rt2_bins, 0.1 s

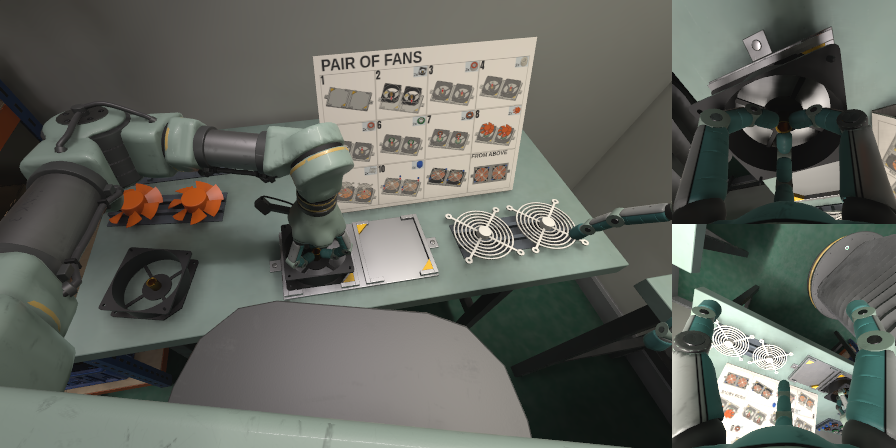R 297 -357 195, 0 0 -100, -24 97 0, 142, tips 0 -82 147, 71 41 147, -71 41 147. L 387 66 28, -3 6 -100, 92 38 -1, 14, tips 0 15 132, 14 -7 132, -13 -7 132. Base. Camera 97 4 545, 57 5 -82, 8 -100 0

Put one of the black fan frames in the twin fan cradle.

0 128 128 128 128 128 128 0 128 128 128 128 128 128 128 128 128 129 127 128 128 128 128 255 128 128 128 128 128 128 128 128 128 128 128 128
